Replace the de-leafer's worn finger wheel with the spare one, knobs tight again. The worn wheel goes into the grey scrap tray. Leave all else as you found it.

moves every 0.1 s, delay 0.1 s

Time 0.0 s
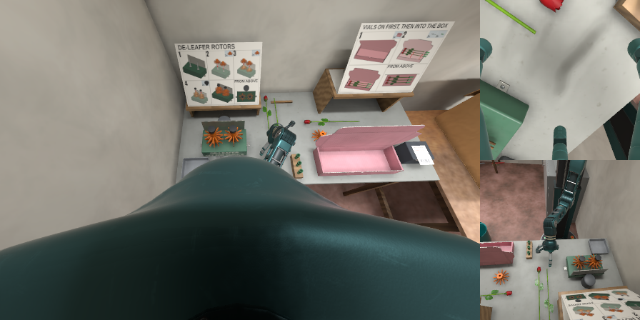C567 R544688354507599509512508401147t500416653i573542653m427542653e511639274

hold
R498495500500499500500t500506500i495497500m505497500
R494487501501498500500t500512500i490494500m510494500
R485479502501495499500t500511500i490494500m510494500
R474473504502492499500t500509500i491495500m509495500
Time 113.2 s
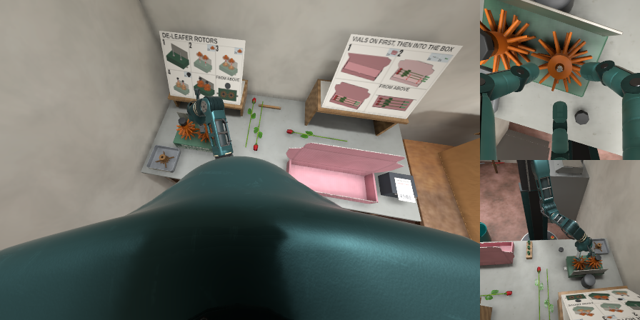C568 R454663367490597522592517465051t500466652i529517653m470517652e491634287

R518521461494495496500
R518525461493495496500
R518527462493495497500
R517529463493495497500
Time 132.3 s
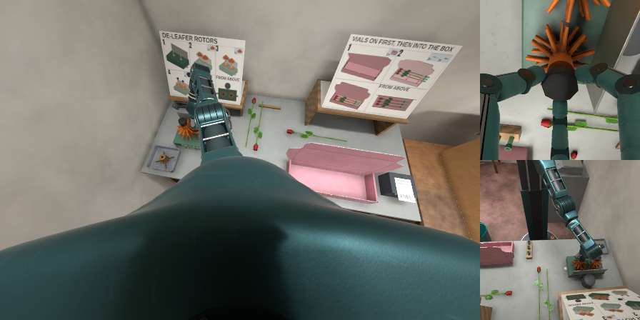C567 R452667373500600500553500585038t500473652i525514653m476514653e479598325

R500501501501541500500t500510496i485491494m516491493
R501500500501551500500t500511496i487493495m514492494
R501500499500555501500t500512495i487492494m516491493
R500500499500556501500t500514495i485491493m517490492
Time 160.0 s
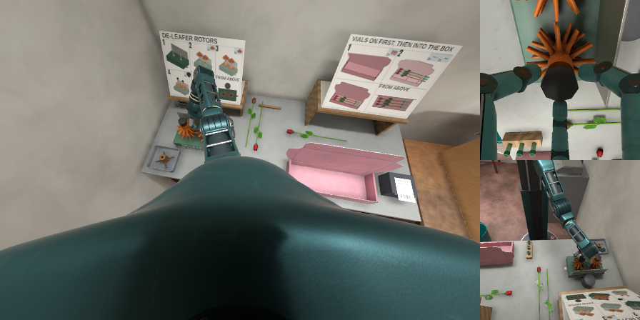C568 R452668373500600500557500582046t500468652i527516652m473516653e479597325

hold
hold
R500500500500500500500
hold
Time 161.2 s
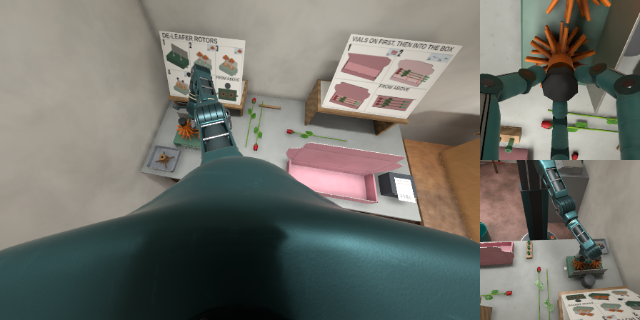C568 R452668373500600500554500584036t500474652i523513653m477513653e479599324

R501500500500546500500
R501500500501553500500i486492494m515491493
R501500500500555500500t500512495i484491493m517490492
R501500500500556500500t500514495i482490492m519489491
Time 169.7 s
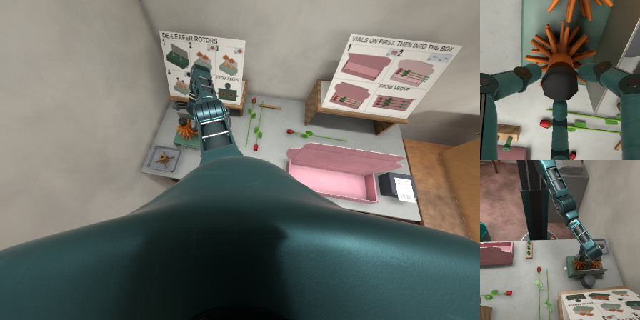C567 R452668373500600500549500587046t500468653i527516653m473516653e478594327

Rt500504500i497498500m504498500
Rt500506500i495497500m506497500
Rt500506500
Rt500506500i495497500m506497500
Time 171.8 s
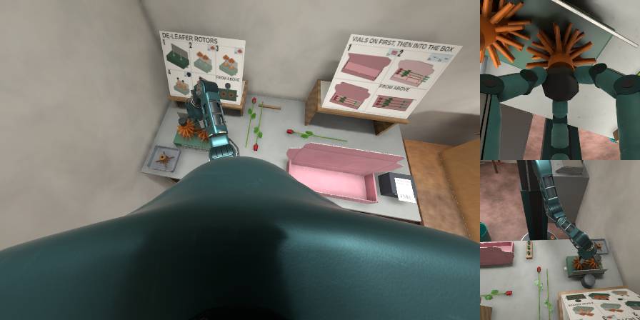C568 R452668373500600500596500470034t500475652i523513652m478513653e485623305

R501500500500510500500
R501500500500507500500
R501500500500505499500
R501500500500505499500
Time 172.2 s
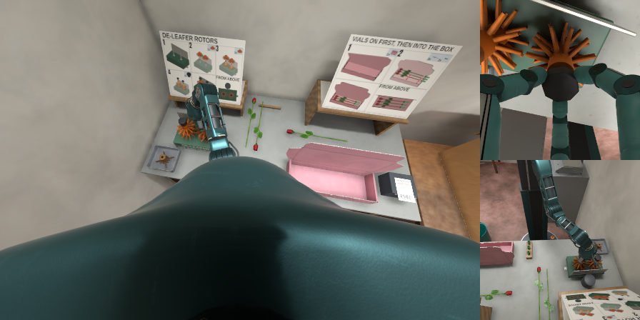C568 R452668373500600500592500460034t500475652i523513652m478513653e485624304

R501500500500506500500
R501500500500506500500
R501500500500506500500
R501500500500506500500
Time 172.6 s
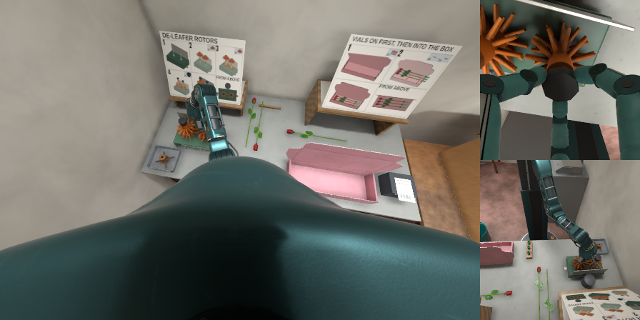C567 R452668373500600500589500454034t500475652i523513652m478513653e485624303

R501500500500506500500
R501500500500505500500
R501500500500505500500
R501500500500506500500
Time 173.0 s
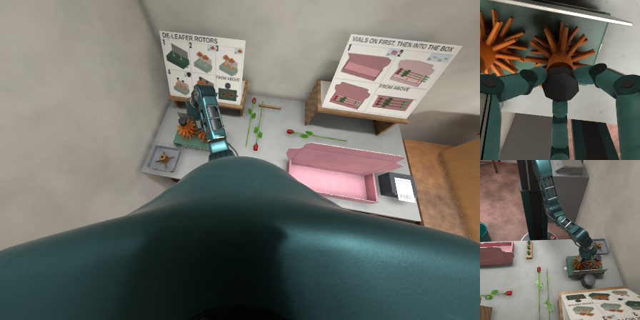C567 R452668373500600500586500449034t500475652i522513652m478513653e485625302

R500500500500499500500
hold
hold
hold
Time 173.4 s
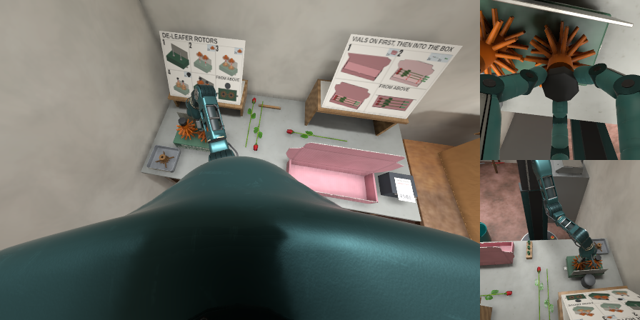C567 R451668373500600500587500450034t500475652i522513652m478513653e485625302

hold
Rt500514494i482490491m518490491
Rt500501500i498499500m502499500
Rt500499500i501500500m499500500
Rt500499500i501501500m499501500
Rt500499499i501501499m499501499
Rt500498500i502501500m499501500
Rt500492500i507504500m493504500
Rt500487500i511506500m489507500
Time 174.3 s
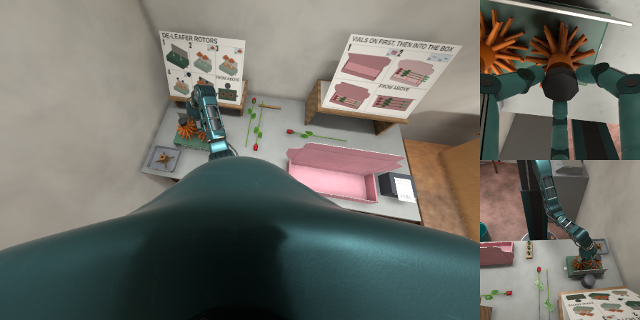C568 R452668373500600500586500449041t500471652i525515652m475514653e485625302

Rt500483500i514508500m486508500
Rt500483500i515509500m485509500
Rt500487500i512507500m488507500
Rt500493500
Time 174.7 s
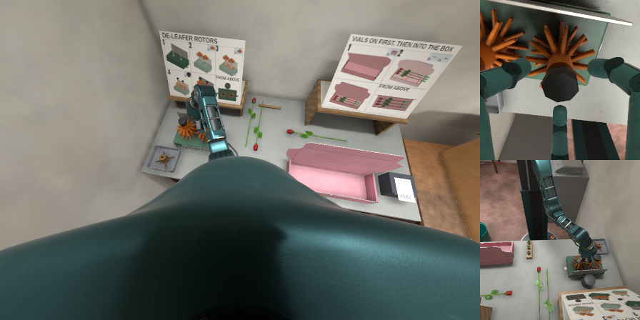C567 R451668373500600500586500449079t500451653i541524653m459524653e485625302

hold
hold
hold
hold
R501495500501500500500
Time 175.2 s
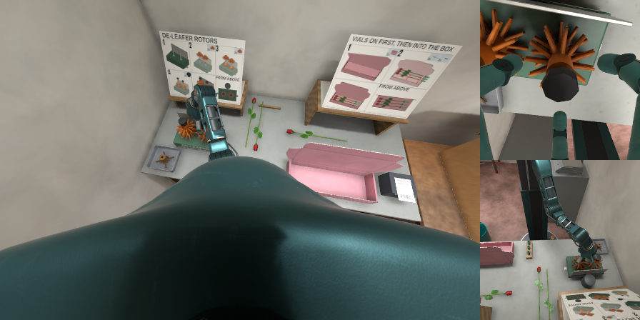C567 R451668373500600500586500449089t500447653i546527652m454527653e485625302

R501486499502500501500
R501477498505500502500
R502471495508500503500
R503467490511500504500
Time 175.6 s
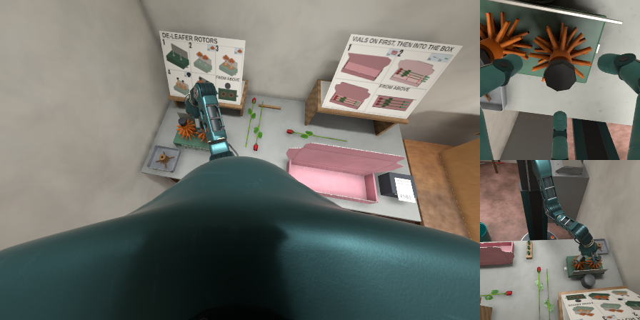C568 R452659372497600507586506450089t500447653i546527652m454527653e486627300

R505465486514500505500
R506467485515500506500
R506472486514500505500
R504480490510500504500
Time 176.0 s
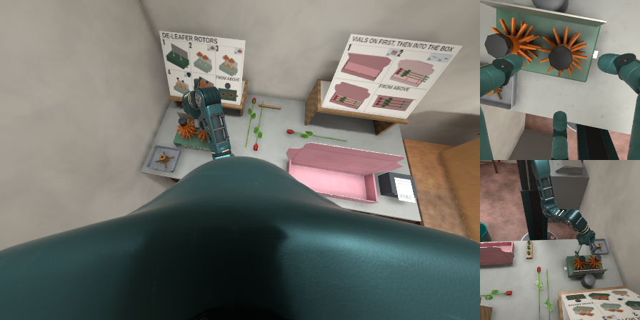C567 R454645367489595528585524453089t500447653i546527652m454527653e489633291

R502491496
hold
hold
hold
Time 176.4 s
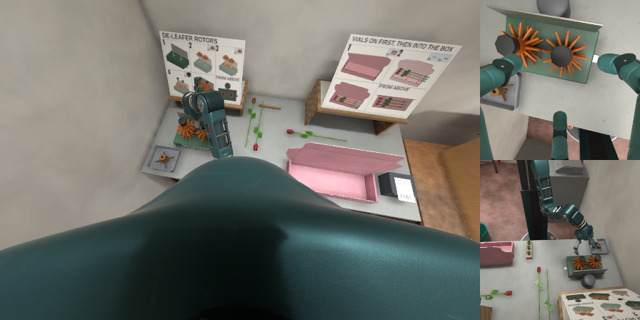C568 R454643366487594532584527454089t500447653i546527652m454527653e490634289

hold
hold
hold
hold
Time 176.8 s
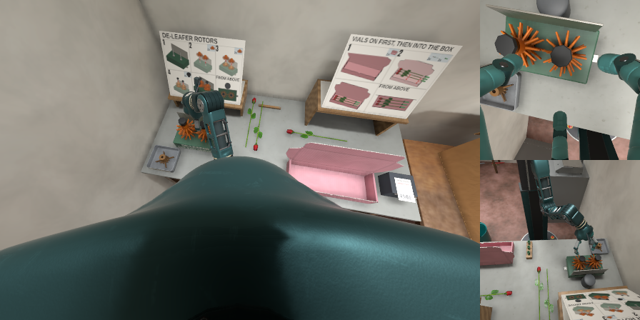C567 R454643366487594532584527454089t500447653i546527652m454527653e490634289

hold
hold
hold
hold
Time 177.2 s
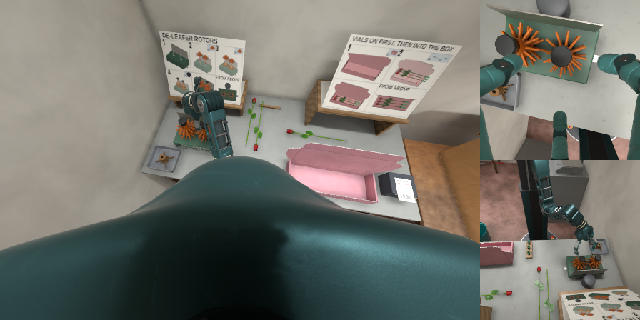C568 R454643366487594531584527454089t500447653i546527652m454527653e490634289

hold
hold
hold
hold
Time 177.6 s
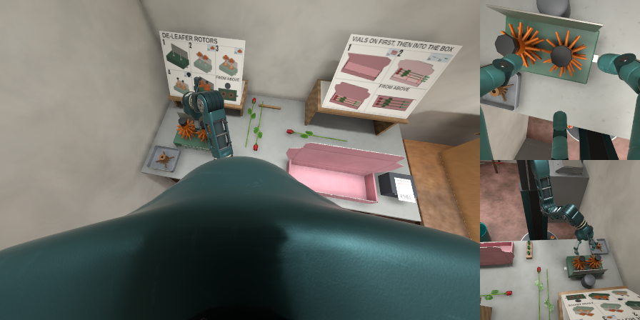C567 R454643366487594532584527454089t500447653i546527652m454527653e490634289

done
